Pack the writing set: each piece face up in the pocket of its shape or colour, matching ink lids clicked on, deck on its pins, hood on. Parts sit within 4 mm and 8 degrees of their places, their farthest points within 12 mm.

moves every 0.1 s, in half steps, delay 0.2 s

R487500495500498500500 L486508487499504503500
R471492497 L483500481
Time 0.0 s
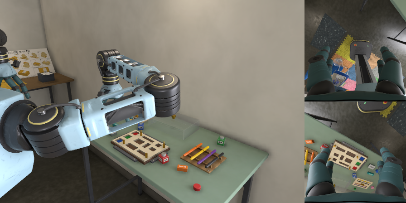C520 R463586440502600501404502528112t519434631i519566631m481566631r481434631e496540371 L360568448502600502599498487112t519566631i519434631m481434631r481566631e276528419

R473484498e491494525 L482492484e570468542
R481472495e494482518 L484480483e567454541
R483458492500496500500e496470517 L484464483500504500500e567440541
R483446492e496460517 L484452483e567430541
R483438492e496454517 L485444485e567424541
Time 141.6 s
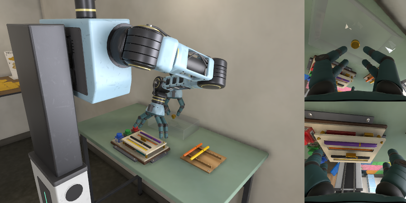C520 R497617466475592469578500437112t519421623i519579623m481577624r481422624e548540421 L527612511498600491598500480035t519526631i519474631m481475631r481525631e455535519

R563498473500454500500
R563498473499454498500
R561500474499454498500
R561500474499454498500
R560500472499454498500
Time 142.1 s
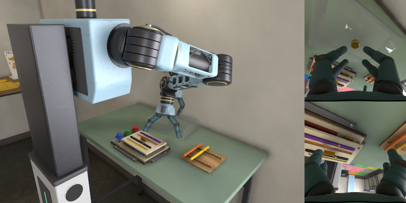C520 R511617460486592462594500467112t519421623i519578623m481578624r481422624e551536418 L528612511498600491598500480035t519526631i519474631m481475631r481525631e455535519

R562498472499454498500
R562498472500454500500
R561498474500454500500
R561500474500454500500
R561498474499454498500
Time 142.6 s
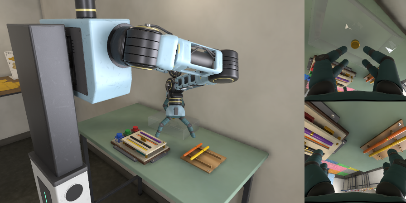C520 R525617454500592460600500500112t519421623i519578623m481578624r481422624e554533415 L528612511498600491598500480035t519526631i519474631m481475631r481525631e455535519

R562500472499454498500
R562498472499454498500
R560500472499454498500
R560502472500456500500
R560506472500456500500
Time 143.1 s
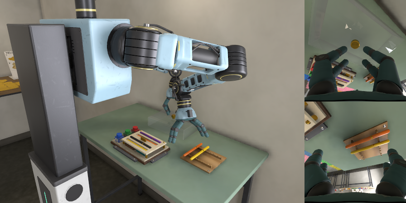C520 R539617449514592462594500534112t519421623i519578623m481578624r481422624e557529409 L528612511498600491598500480035t519526631i519474631m481475631r481525631e455535519

R556514474500456500500
R551524476499456498500
R536534483499464498500
R519538490499474498500
R507528495500486500500
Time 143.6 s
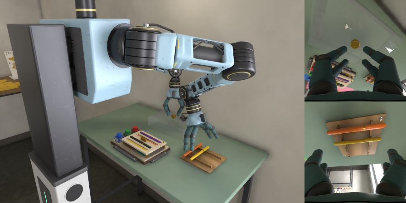C520 R552620444525592469578500563112t519421623i519578623m481578624r481422624e559526402 L528612511498600491598500480035t519526631i519474631m481475631r481525631e455535519

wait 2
R497500499
hold
Rt500497498i500503498m500503497r500497498
R494506502
R493512503499498498500m500503498
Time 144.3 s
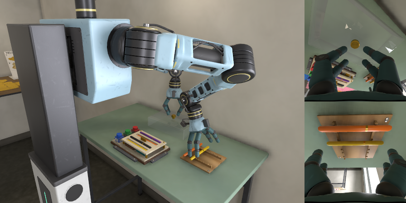C520 R554624443528591471572500569112t519421623i519578623m481578624r481421624e559528401 L528612511498600491598500480035t519526631i519474631m481475631r481525631e455535519

R494524502e494510518
R496528502e493512520
R498526501
R498518501
hold
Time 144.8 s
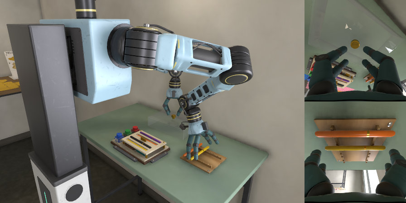C520 R554629443529591470571500570112t519419622i519581622m481581621r481419622e558530404 L528612511498600491598500480035t519526631i519474631m481475631r481525631e455535519

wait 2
R497498499
hold
Rt500505503i500495504m500494504r500505503
R497500499t500510506m500490506r500509506
Rt500506504i500494504m500494504r500506504
Rt500505503i500494504m500495503r500505503
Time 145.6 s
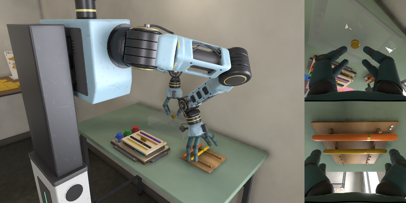C520 R553630443529591471571500570112t519419622i519580622m481580622r481419622e558531404 L528612511498600491598500480035t519526631i519474631m481475631r481525631e455535519

Rt500501500i500495502m500499500
Rt500505502i500489505m500493503r500509504
Rt500510504i500483507m500487505r500515506
Rt500511505i500482507m500485505r500516505
Rt500515507i500478509m500484506r500516505
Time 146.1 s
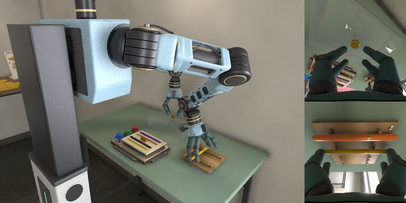C520 R553630443529591471571500570112t519425626i519576625m481571628r481430628e558531404 L528612511498600491598500480035t519526631i519474631m481475631r481525631e455535519

Rt500511505i500483507m500494502r500506502
R499502498t500509504i500486506m500502500r500498500
Rt500507503i500489505m500507498r500493498
R499500498500502500500t500506503i500490505m500508498r500492498
R497484499500506500500t500505503i500492504m500507498r500492498
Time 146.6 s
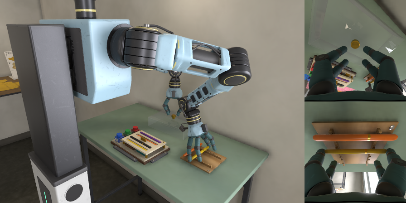C520 R553630443529591471571500570112t519426626i519576626m481560632r481442633e558531404 L527612511498600491598500480035t519526631i519474631m481475631r481525631e455535519

R496464500500514500500m500506498r500494498
R481442502500526500500t500504502i500493503m500505498r500495498
R465430504500538500500
R445434508500546500500m500503499
R429448511499550498500r500498499
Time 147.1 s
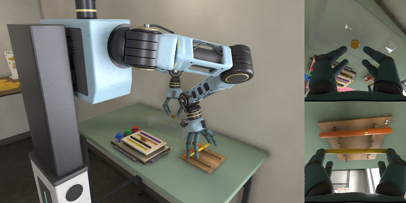C520 R552624444525591468578500563112t519426627i519576626m481567630r481433630e558529403 L528612511498600491598500480035t519526631i519474631m481475631r481525631e455535519

R416464512499550498500i500494503
R411478512498550501500
R409486510498550501500t500507503i500489505m500496502r500504502
R407494511498550501500t500508503i500487506m500493502r500507502
R406498509500550500500i500486506r500506502
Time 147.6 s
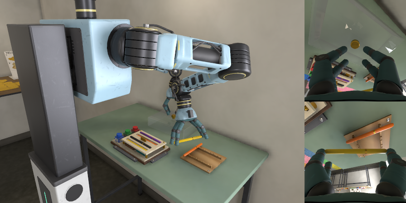C520 R536615446513591461595500531112t519426627i519576625m481570629r481431629e558527406 L528612511498600491598500480035t519526631i519474631m481475631r481525631e455535519

R407498511501548502500t500506503i500489506m500498501r500502501
R409498510501548502500t500505503i500490505m500502500r500498500
R407498511501550502500t500504502i500491504m500504499r500497499
R406500509500550500500i500492504r500497499
R406500509500550500500i500493503m500503498r500497498
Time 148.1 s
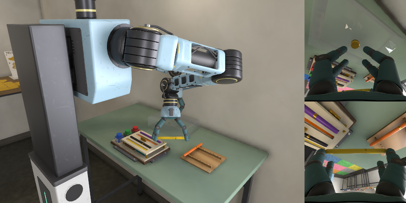C520 R514614448497591459600500491112t519426627i519576626m481566631r481435631e555533412 L528612511498600491598500480035t519526631i519474631m481475631r481525631e455535519

R409500510500550500500t500504502i500494503r500497499
R409500510501550502500m500502499
R409500510501550502500
R408502509501550502500t500505503i500492504m500499501r500501501
R411508510500550500500t500506503i500491504m500497501r500503501
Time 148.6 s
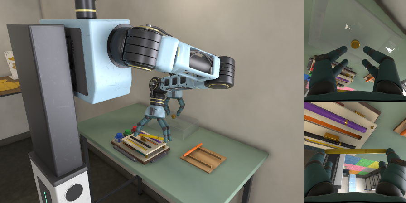C520 R496615450484591463591500459112t519426627i519576626m481569629r481432630e552538415 L528612511498600491598500480035t519526631i519474631m481475631r481525631e455535519

R416516507500546500500i500492504m500498501r500502501
R437530505500538500500t500505502m500500499
R462536503503526501500i500493503r500499499e486522504
R483530501t500504501m500502499r500498499
hold
